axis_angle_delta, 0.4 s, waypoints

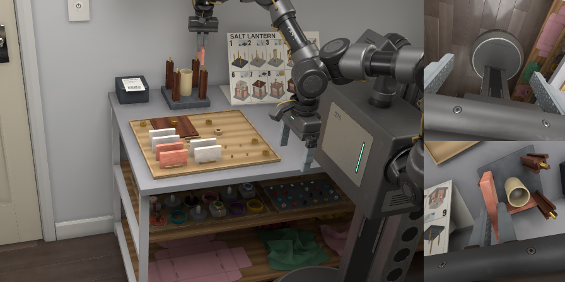R 323 -755 244, 0 1 -100, 98 -18 0, 11. L 370 112 307, 0 0 -100, 0 -100 0, 110. Base. Camera 969 1039 982, -32 -79 -52, -94 33 8

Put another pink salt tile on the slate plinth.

right position: -1.3 -4.0 -0.5; rotation: -0.08 0.00 1.00 9.4; gripper: 0.0
left position: 0.0 0.0 0.0
base: 0.0 0.0 0.0
